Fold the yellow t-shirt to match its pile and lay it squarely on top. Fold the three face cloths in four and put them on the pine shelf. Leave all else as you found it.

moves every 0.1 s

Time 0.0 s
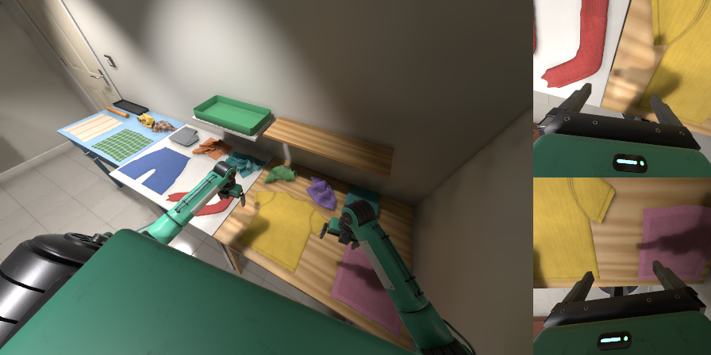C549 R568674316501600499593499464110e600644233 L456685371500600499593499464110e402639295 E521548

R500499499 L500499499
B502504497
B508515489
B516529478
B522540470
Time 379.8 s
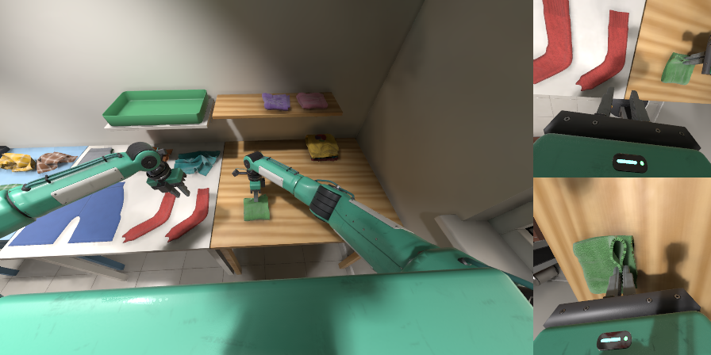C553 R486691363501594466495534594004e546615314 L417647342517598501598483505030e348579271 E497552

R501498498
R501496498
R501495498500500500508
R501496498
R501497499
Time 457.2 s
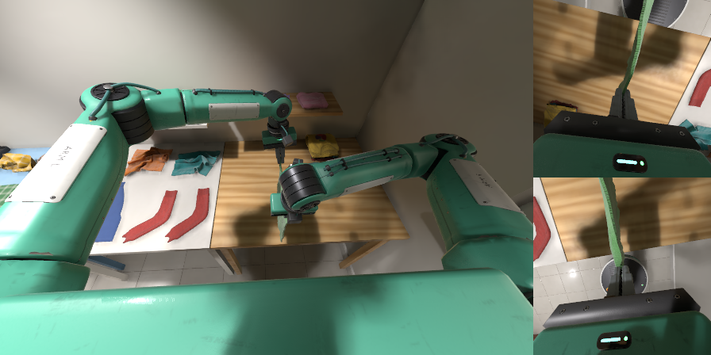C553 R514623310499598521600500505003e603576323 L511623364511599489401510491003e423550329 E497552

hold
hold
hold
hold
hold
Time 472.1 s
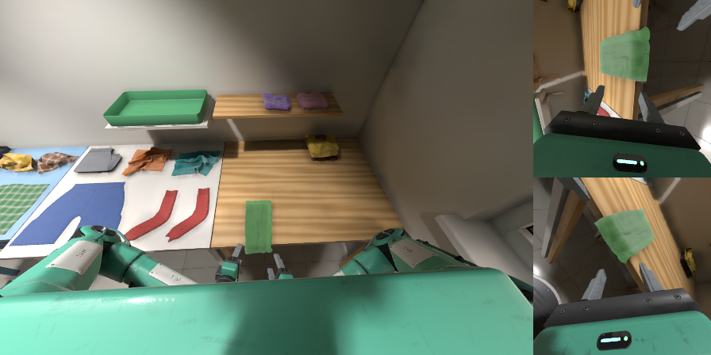C552 R505689291479549585531421553062e594635286 L472679296515554583488584447065e381622282 E497552

R497507498510493489500e499510485 L505518488509500498500e506520479
R497508498510493489500e498508487 L506519489509500498503e511518484
R498509497510493488500e495506492 L507519490509500498500e511519482
R498508498510493488504e495506493 L507520492508499498500e509519478
R497508498510493489500e496505494 L508520493507499498500e511517482
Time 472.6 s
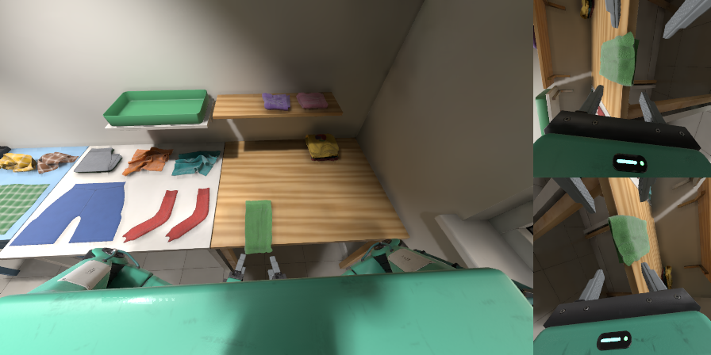C552 R503693291477539589508409541069e592639280 L475689291517540590492592461068e386632271 E497552

R498507499508494491500e498504494 L507518494507500498500
R499505499506495493500e498503496 L506514497505500499500
R499504499504497495500 L505510498503500499503
R499502499502498497500 L503505499502500499500
L501501499501500500500
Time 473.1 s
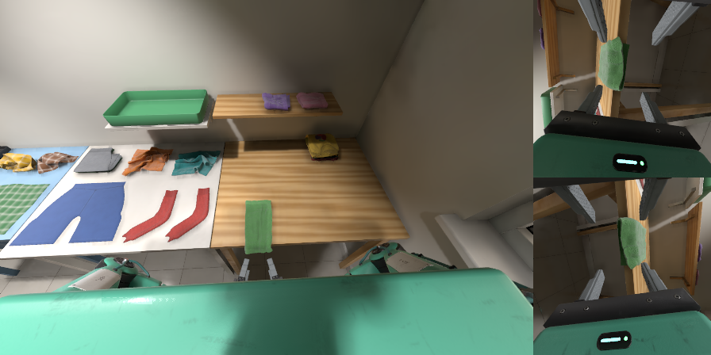C552 R502697291474531591492405530069e591640278 L478697290517531594495595469071e392637267 E497552

L500499499
hold
hold
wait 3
L501500500
hold
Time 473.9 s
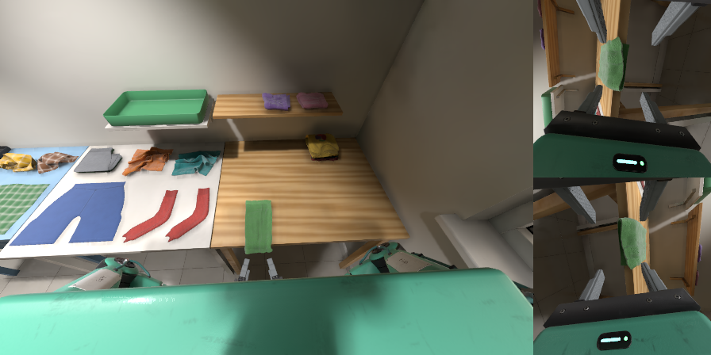C552 R502697291474531591491405530069e591640279 L478697290517531594494595470071e392637267 E497552

hold
hold
R501500504 L499500503
R500501509 L499501508
R500502514 L498501513
R499502516501500500500 L498502516
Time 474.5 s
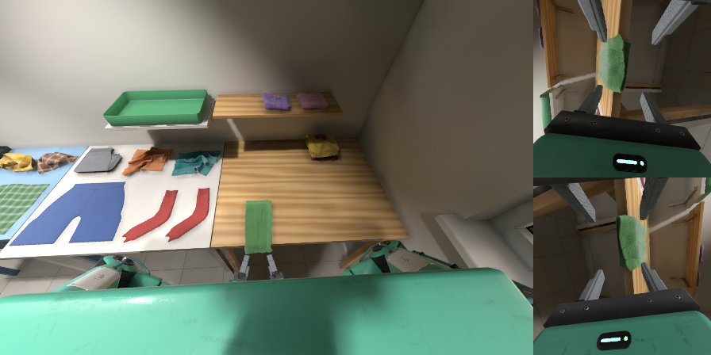C552 R502697294474531591491405530069e591639280 L478697293517531594494595470071e391637269 E497552

R499502517 L498502517
R499501517 L499501516
R500501516e499495509 L499501515e501495510
R500501515e498495509 L500500515
R499500515e499495508 L501500516
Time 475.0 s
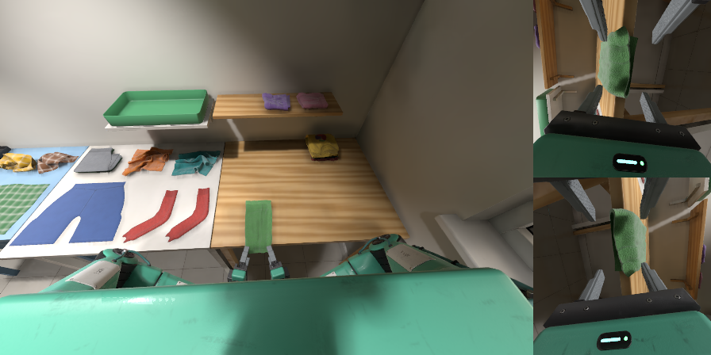C552 R502699304474531592491405529069e591637284 L477698302517531594494595470071e391634273 E497552

R498499515e499496507 L501500515
R497499514e499497507 L501499514
R497499513e498497506 L501498513500500500497
R498498508e499498504 L501498509
R499497503500500500496e500498503 L501497503500500500496
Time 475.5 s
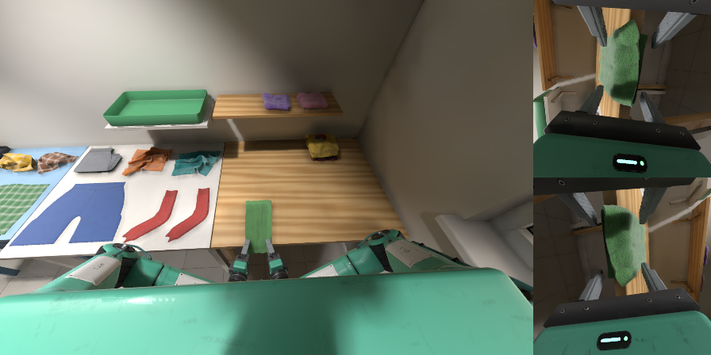C552 R500698311474531592491405529069e590636287 L478698310517531594495595470068e392633276 E497552

R500494499 L501495499
R501492498500500500491 L500492498500500500493
R501492496 L500491496
R501493494500500500492 L500492494500500500492
R501494493 L499494493
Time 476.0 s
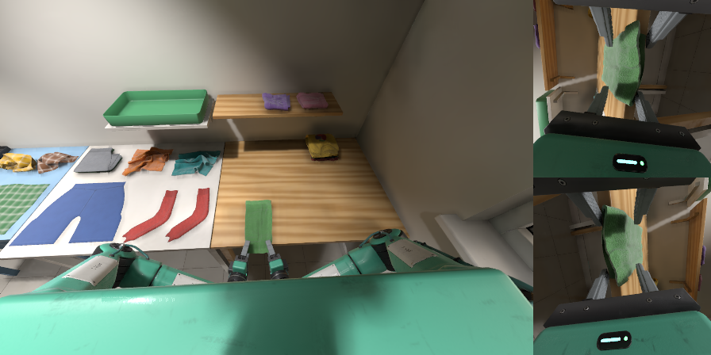C552 R501695310474531591491405530051e592635287 L478695309517531594495595469050e390632276 E497552

R501494493500500500491 L499494492500500500492
R501494493 L500494493
R501494494501500500492 L500495494501500500492
R501496495 L500496496
R500498497500500501495 L500498497500500500494
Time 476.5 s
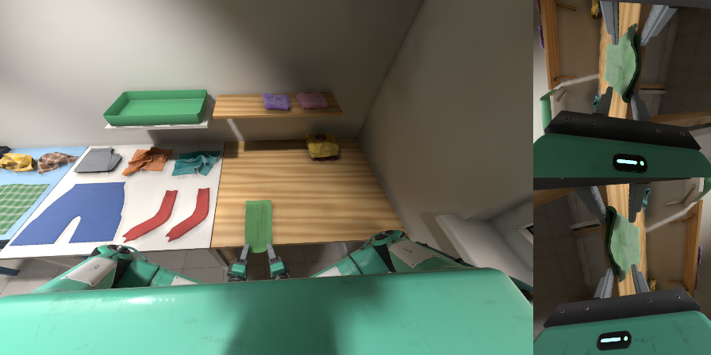C552 R501692307474531592491405529029e593635286 L478692306517531594495595470028e389632275 E497552

R500499500 L500499499
R500500501500500500497 L500500501
R499501502 L501501502
R499501501500500500491 L501502502500500500491
R500502500 L501502500
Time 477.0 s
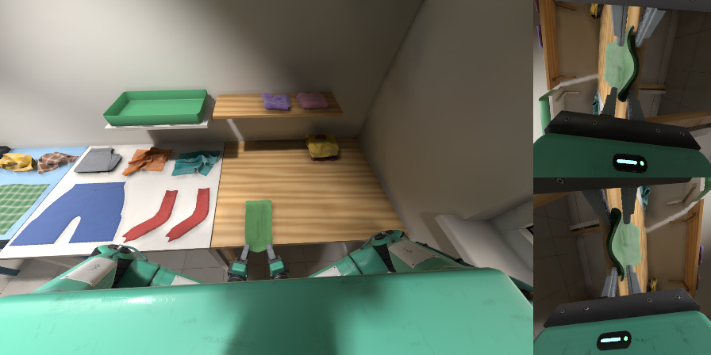C552 R501693308474531591492405530017e592635286 L478693307517531594495595470019e389632275 E497552

R500503499500500500492 L500503499500500500491
R500503498 L500504498
R500503499500500500497 L500503498500500500496
R500502499 L501502499
R500501500500500500497 L500501500500500500497
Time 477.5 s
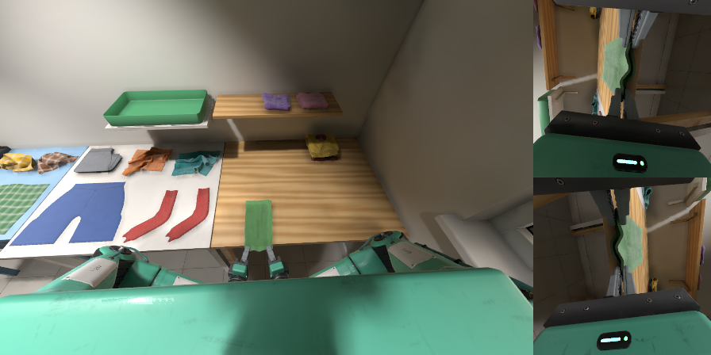C552 R501695307474531591492405530004e592636286 L478695306517531594495595470004e390633274 E497552

hold
hold
hold
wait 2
R500491502499500500500e501495507 L500492502499500500500
R500482505498500499500 L500483506497500501500
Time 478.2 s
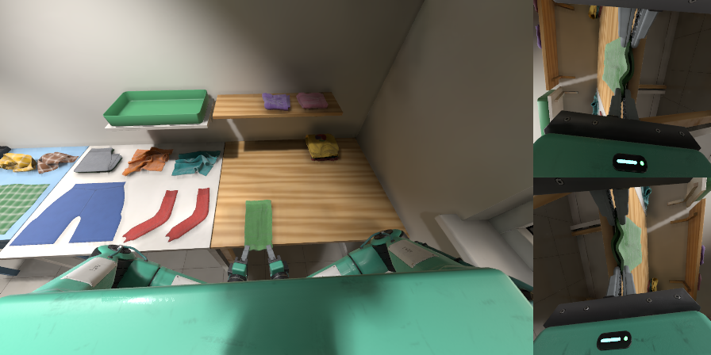C552 R501692308474532591491405531004e592635287 L478693307517532593494595468004e389632275 E497552

R500473510496500498500 L499473511495500501500e489485514
R499467514494500498500 L499466514494500501500e488482516
R499463517494500499500 L499463517495500501500e487480516
R499463518495500499500 L499463518496500501500e489480515
R499464519496500498500 L499464519496500501500
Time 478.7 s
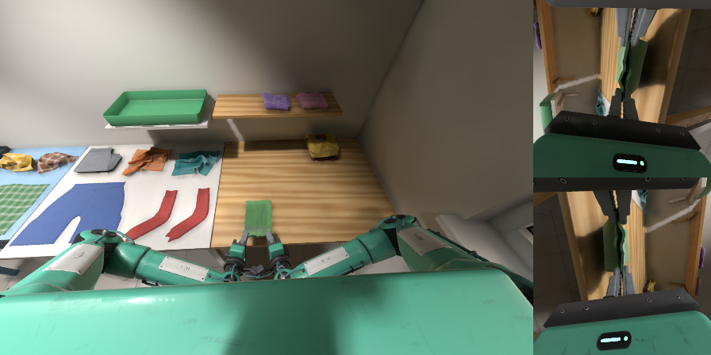C552 R500677316475541588489409539004e598627295 L477677315516540590493592460004e383623282 E497552

R499464520496500498500 L499464520495500501500
R498466521496500499500e504481518 L499466521495500501500
R498467522496500499500e503480519 L498467522496500501500
R498467523496500499500e503479518 L498467524497500500500
R498468524497500499500e503479517 L498468525497500500500
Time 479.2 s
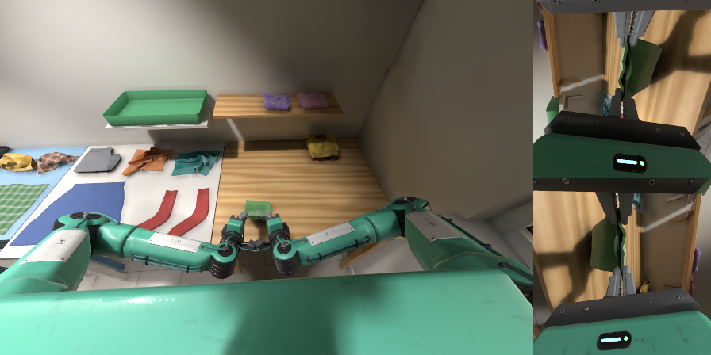C552 R499657329476548584487412546004e600616304 L476657328516548586492588453004e378612289 E497552

R498469525497500499500e502478517 L498469526497499501500
R498471526497500499500 L498469526496500501500
R497470526497500499500 L497469526496500501500e495473515
R497470526497500499500 L497470525497500500500e495474514
R496468525497500499500 L496469525498500500500e495474512
